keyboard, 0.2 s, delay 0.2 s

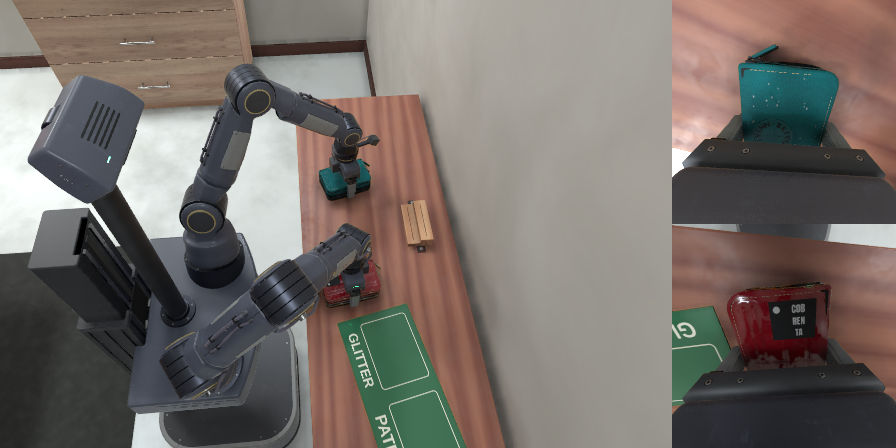R 41 1194 584, 0 100 0, -25 0 97, 92. L 35 1192 928, 0 100 0, 35 0 -94, 88. Base. Camera 1210, 1 84 55, 100 -1 0

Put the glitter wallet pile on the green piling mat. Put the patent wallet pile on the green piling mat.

R> r8 x7 L> r8 x7
